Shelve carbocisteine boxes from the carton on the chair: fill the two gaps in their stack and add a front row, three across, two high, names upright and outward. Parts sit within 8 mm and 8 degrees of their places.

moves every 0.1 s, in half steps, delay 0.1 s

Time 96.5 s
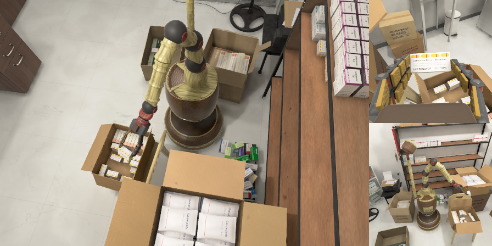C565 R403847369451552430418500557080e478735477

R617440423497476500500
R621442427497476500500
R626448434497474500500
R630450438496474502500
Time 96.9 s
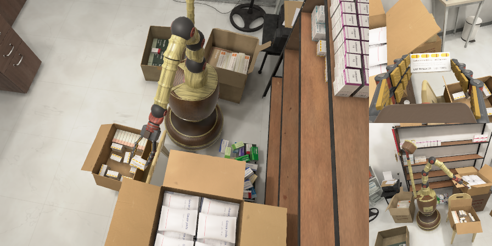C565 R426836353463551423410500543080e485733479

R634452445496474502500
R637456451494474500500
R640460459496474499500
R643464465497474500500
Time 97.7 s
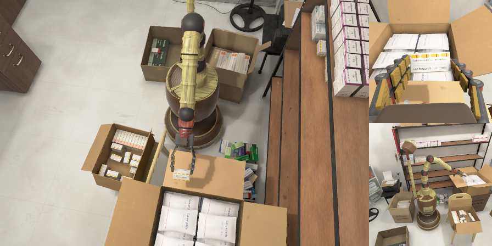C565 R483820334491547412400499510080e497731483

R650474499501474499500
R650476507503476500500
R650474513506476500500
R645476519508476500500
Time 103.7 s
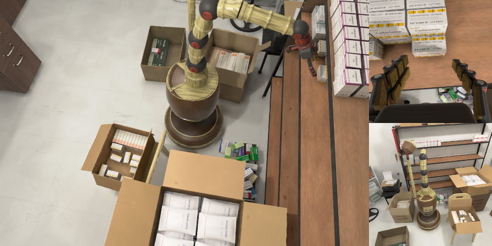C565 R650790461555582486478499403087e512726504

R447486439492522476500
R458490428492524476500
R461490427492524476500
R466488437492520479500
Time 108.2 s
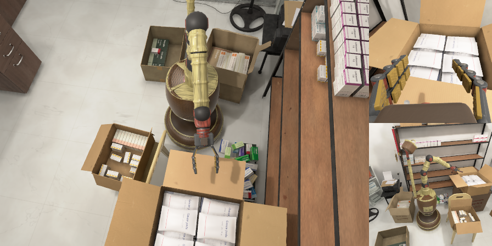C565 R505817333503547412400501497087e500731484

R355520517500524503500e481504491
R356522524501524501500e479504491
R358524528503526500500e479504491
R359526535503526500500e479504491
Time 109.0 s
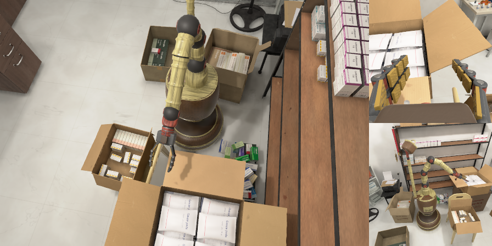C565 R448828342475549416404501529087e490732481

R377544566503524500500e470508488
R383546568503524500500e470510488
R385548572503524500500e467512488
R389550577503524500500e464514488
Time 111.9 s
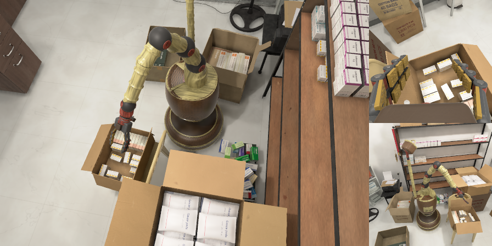C565 R379868383466573441416505555087e458741472

R440594520518502495500
R436614522513502493500
R434620520510500493500
R441624521507496493500
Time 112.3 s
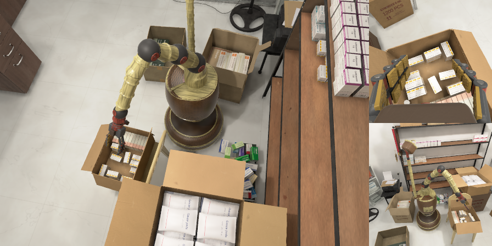C565 R366890387469581451417501555087e443751464

R447626518506490494500
R454628517506486497500
R462630514507484498500
R473630511507482501500
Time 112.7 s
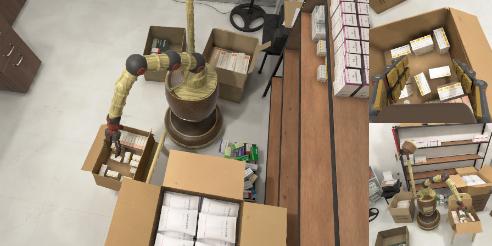C565 R356914391475585453414503550087e425770458

R485628507506480503500
R496608504503484503500
R501578501
R501540499500500503500
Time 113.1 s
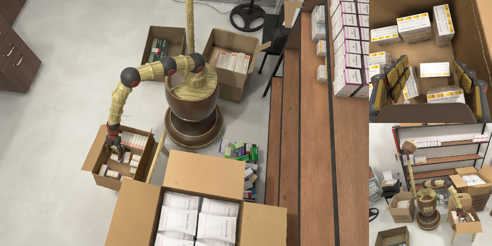C565 R352943392482587454408501538087e412792454

R503512500
hold
hold
R501500501500500500503
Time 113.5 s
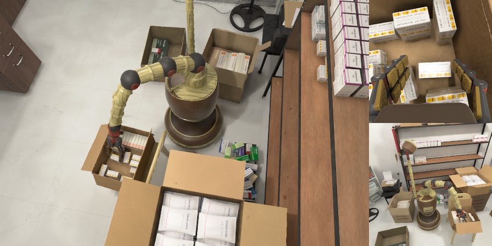C565 R352946392481587454408500539087e411796453

R497514503
R490528505
R487540505
R487542505
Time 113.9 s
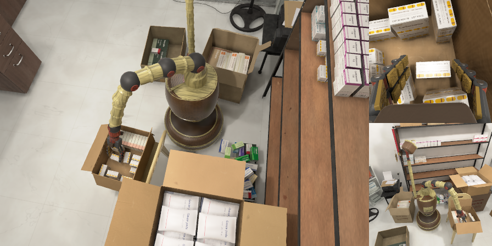C565 R350951392481587454408500539088e410800453

R496538504
R500528503
R501512501
hold
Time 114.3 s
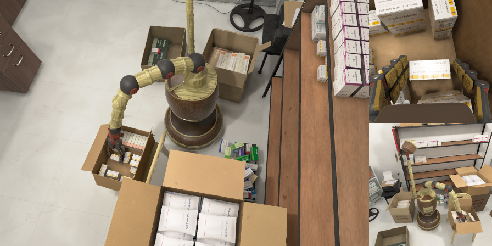C565 R349959393481587454408500539090e407807452

hold
R501496501500500500488
hold
hold
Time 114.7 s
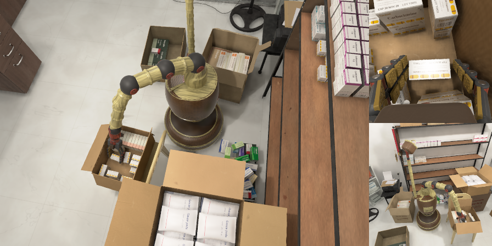C565 R349959393481587454408500539090e407808452

hold
hold
hold
hold
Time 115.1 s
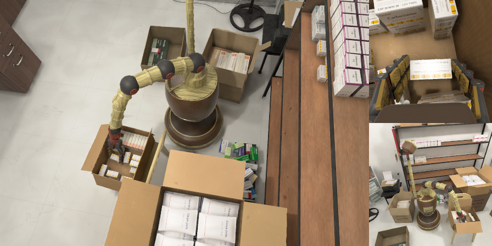C565 R349959393481587454408500539081e407808452

R503496500499500501495
R503492500
R504474501
R504448501
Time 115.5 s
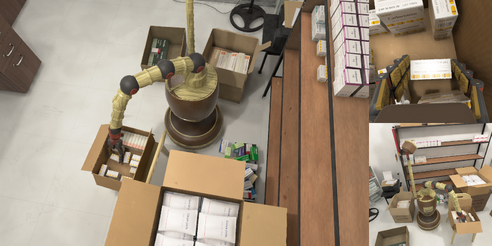C565 R349958393481587454408500539080e407808452

R506418500
R508402497
R511410500497502497500
R513428501491506495500
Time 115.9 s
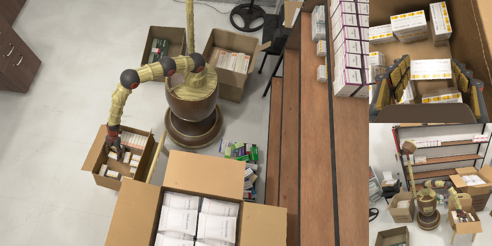C565 R350942392480586454408500539080e411796454

R514444502480510492500
R516450504471514492500
R517452505470518494500
R517450502470522499500
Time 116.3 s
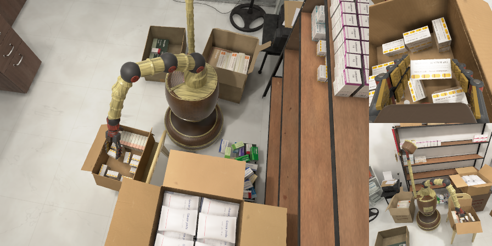C565 R352931393480580443412511546080e413787459

R518446501472522504500
R520444502475524509500
R520440502481526515500
R521438501488528519500
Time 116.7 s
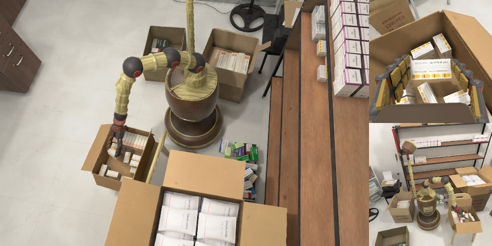C565 R356920393466567433420518558080e418780462

R525432499495526523500
R528426499498524526500
R532416498501522525500
R538408495503518523500
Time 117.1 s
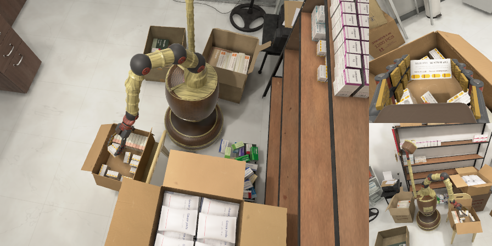C565 R361906393444556439430507571080e430771459

R544400489500508517500
R546398486496498510500
R549398483494492506500
R552400477497492503500
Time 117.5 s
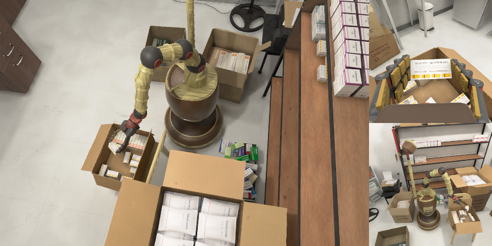C565 R370886391436550442433500574080e445759460

R557404472499490501500
R560406469500490500500
R560410469501488499500
R559414467501488496500
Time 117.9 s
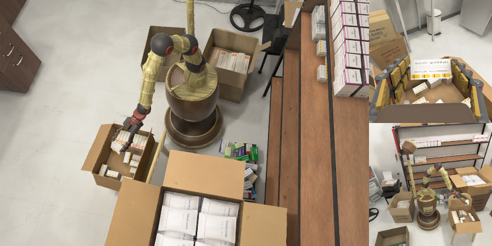C565 R382867386439549437428499570080e459746467

R550432473501490496500
R538452481503492497500
R521474490
hold
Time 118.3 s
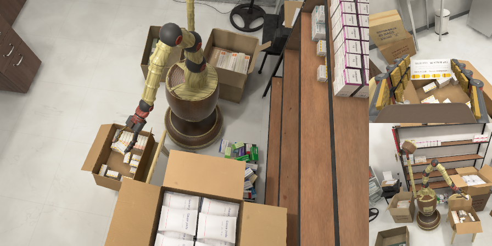C565 R391856381444552435424500565080e470738475

hold
hold
R521484481500496500500
R543468461500490500500
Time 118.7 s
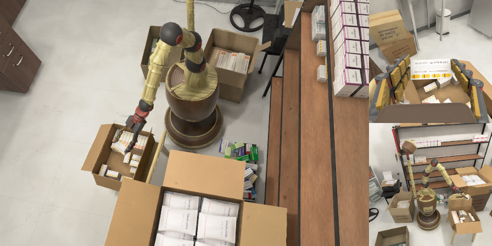C565 R391855380445552435423500564080e471737475

R572450439500484500500
R594442424500480500500
R610436416499476501500
R617436415497474500500
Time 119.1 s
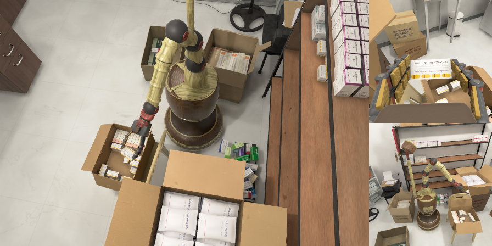C565 R404847369451552430418500557080e478735477

R622438420497474500500
R627442427497474500500
R633444433497474500500
R636448438497474500500
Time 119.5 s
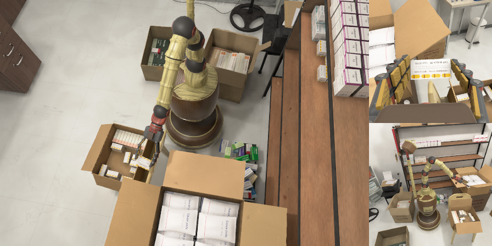C565 R432834350466551421408500540080e486732479

R641452447496474502500
R646456454494472500500
R649460459496472499500
R650464466496474499500
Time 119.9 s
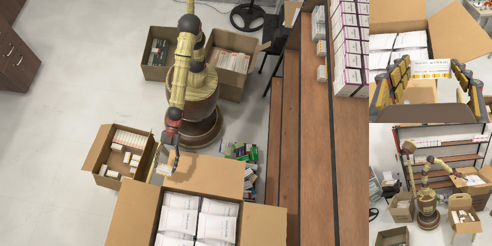C565 R461825339480549415403500523080e492731481

R654466475497474500500
R655470482497472500500
R657470489497472500500
R657472494499474499500
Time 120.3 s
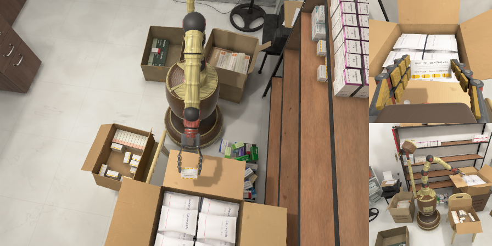C565 R488819334494547412400500507080e498730483

R659474504501474499500
R656474513504472498500
R656474521508472500500
R649472529513474501500
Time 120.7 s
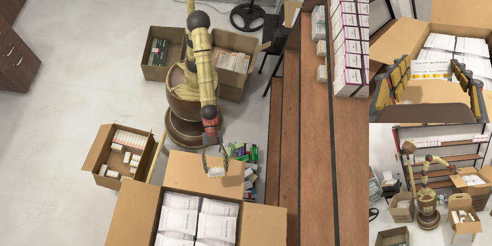C565 R524814334512549414401500486080e502730485

R620478528510480501500
R587482525507486501500
R567486522506488503500
R561484522506490503500
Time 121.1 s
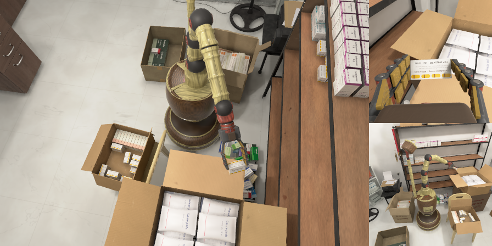C565 R546810339522555419404500474080e505729486

R564484525506490500500
R590476541506484500500
R618468559504478501500
R631460574501474501500
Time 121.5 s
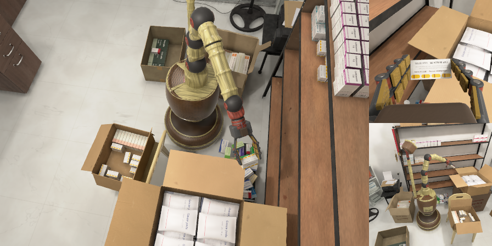C565 R563807345529559424407500464080e507729488

R631460583499474499500
R623462591500474497500
R619464599500474497500
R613464604499472499500
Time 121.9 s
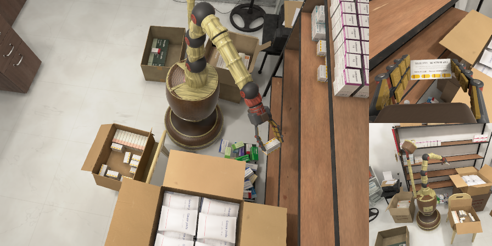C565 R589800362542559430414500449080e507728494

R609466612497472497500
R604470617500472497500
R598474623500472497500
R587478629500472497500
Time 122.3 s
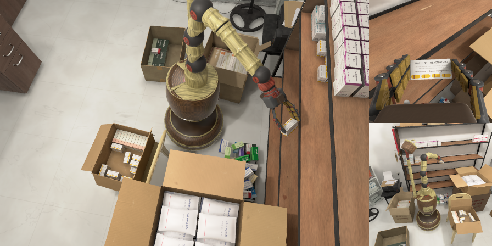C565 R612794385554557439425500433080e506727501

R577480637500472497500
R565478644500472497500
R555480648499472499500
R545482650500470500500
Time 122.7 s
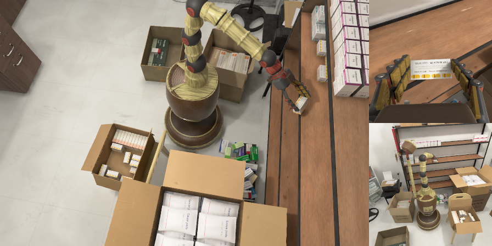C565 R627790413566556450439500421080e501726507

R541484652501470499500
R537486653503470500500
R534490653504470504500
R535492655506468508500
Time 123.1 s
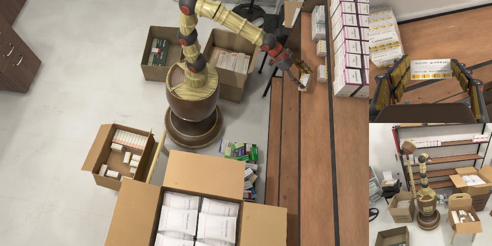C565 R635788440573556462454499411080e492727512

R538496649507468515500
R538502632511474529500
R536510611512480539500
R531512584512486539500
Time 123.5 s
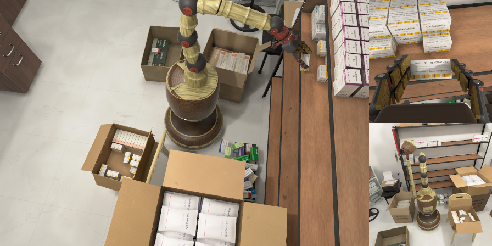C565 R643788474569570481474499403080e493726510

R520510560509490534500
R508504532506496520500
R499498510503498508500
hold
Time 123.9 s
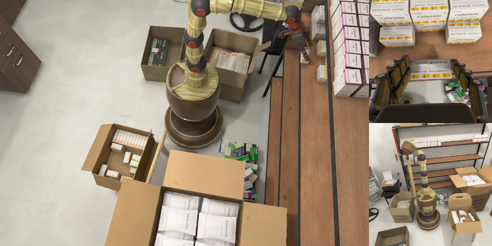C565 R648791485555583488479499402080e506726508

hold
hold
hold
R497498497
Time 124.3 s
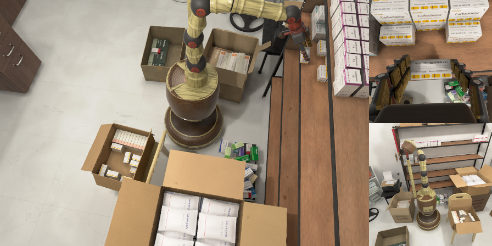C565 R648790485554583489480500402080e506726507

R494498494
hold
hold
hold
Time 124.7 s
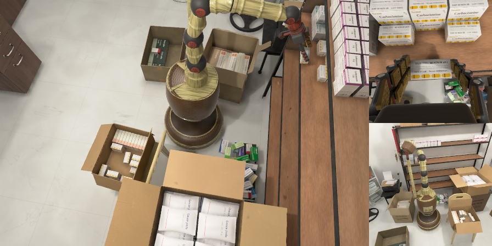C565 R647791484554583488480500402080e506726507

R520506494
R544516489500500503500
R558524486502500504500
R558522486502500504500
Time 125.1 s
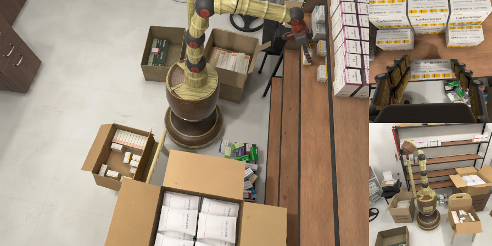C565 R651792483553584489480499402080e511726507

R535516489
R513512495501500499510
R496504499500500497507
hold
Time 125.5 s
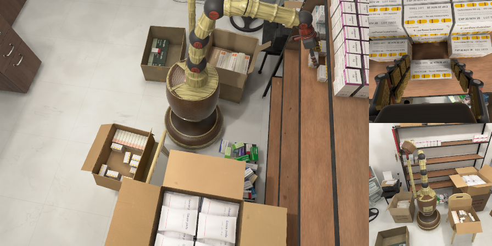C565 R660797481552585489480500402080e521728505

hold
hold
hold
R494494500
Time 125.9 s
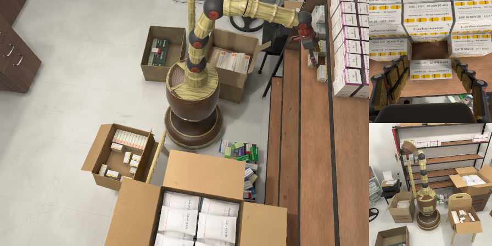C565 R660798481552585489480500402087e521728505

R482480502
R463468504
R435460510498500493500
R413462511498500484500
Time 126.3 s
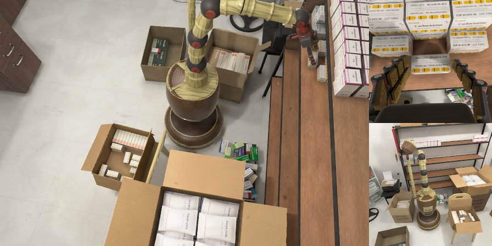C565 R655794482552585489480500402087e517727506

R405466490497504477500
R413472458494508472500
R436480425492514471500
R455484408492516471500
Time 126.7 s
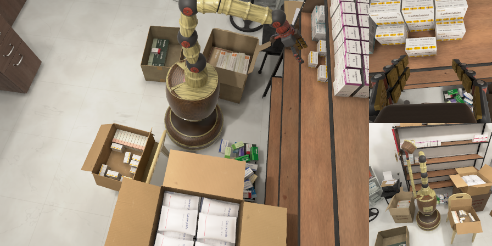C565 R637788478566573484476500403087e492726510

R471488414492514476500e465500519
R477492437494512483500e481498515
R488492466495508490500
R493496487
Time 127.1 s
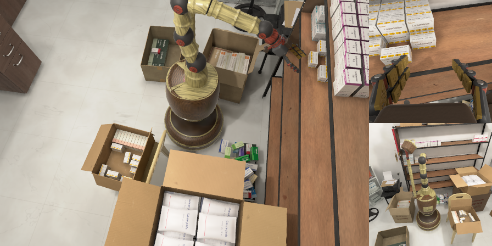C565 R632786463575561474467500405087e482727514

hold
hold
hold
hold
R497496500
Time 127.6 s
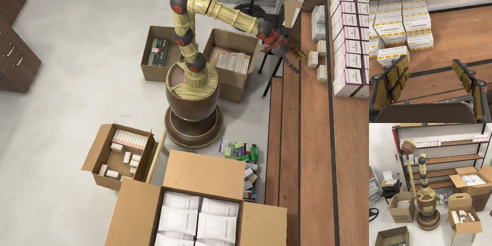C565 R631786462575560473467500406087e482727515

hold
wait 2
R501496473501504499508
R501498443500510497500
R503502407500516497500
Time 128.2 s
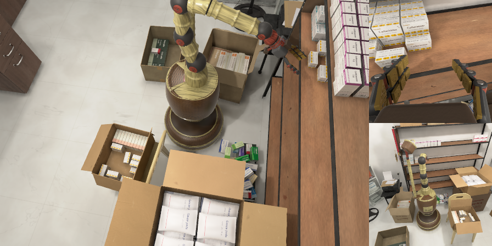C565 R631785461575560473466500406087e482727514

R500504378498522496500
R492506360497524497500
R482506356497526497500
R471508356497526497500
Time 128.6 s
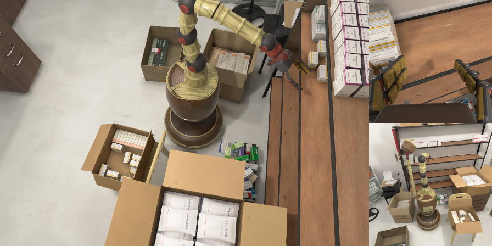C565 R632787434571558461452500412095e492726512

R459508360497526497500
R450510361499526499500
R440512366499528499500
R429512372497528500500
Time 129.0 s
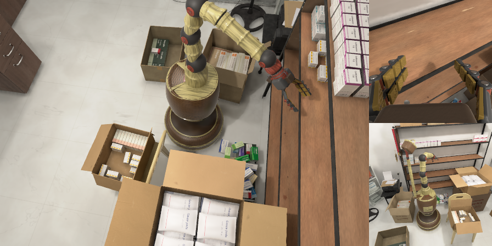C565 R624789405564557449437501422095e501726507

R420514378497526500500
R411514382499526501500
R404520387499526501500
R398522395499526501500
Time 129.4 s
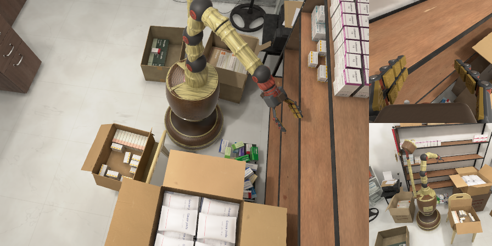C565 R608793380554557438424501435095e505726501

R395526401501526501500
R390528407501526501500
R384532413500524503500
R379532421500524503500
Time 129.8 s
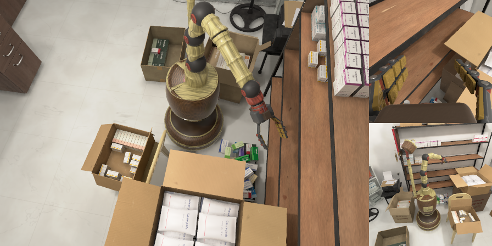C565 R587800360542558430414501449095e507727495

R376530427499524501500
R372530434497526500500
R367532440497526500500
R363528450493524499500
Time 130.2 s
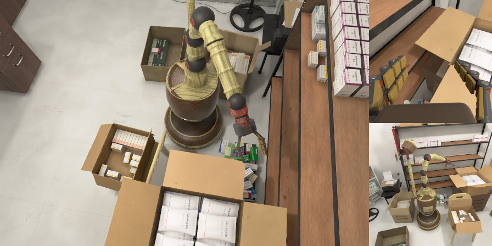C565 R562807344529558424407500464095e507729489

R359526457489524497500
R356522466486524498500
R351520471486524498500
R347518479487524499500
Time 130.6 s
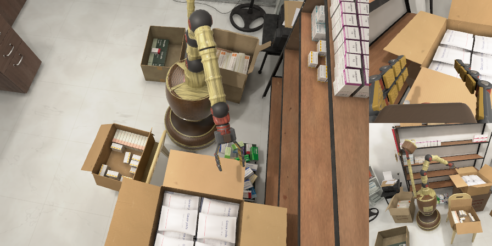C565 R535813336517552416402501480095e504730486

R344518484492524500500
R344518493494526500500
R347518501497526500500
R349518508499526501500
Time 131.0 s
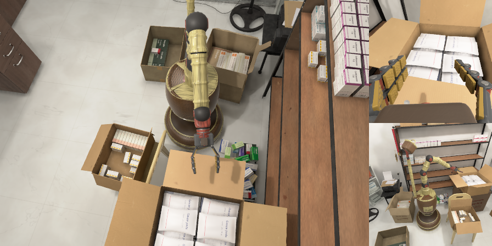C565 R505818332503547412400501497095e500731484

R350518515500524503500
R352520522501524501500
R354520527503526500500
R355524534503526500500
